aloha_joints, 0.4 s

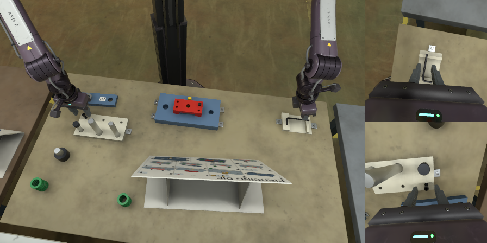R joints 79 85 -124 98 -45 -7 -54, 309 -474 61, 0 0 -100, -42 -91 0, 43. L joints 67 36 -95 57 -65 -25 0, 575 362 70, 11 32 -94, 94 -34 0, 26. Torso joints 916. Base. Camera 888 -227 902, -45 13 -89, 29 96 -1
[1.177, 0.624, -1.662, 0.986, -1.128, -0.438, 0.006, 0.24, 1.379, 1.488, -2.166, 1.714, -0.789, -0.115, -0.951, 0.40, 0.916, 0.000, 0.000, 0.000]

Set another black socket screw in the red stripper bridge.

[1.177, 0.624, -1.662, 0.987, -1.128, -0.439, 0.006, 0.24, 1.358, 1.468, -2.174, 1.695, -0.758, -0.112, -0.947, 0.40, 0.916, 0.000, 0.000, 0.000]
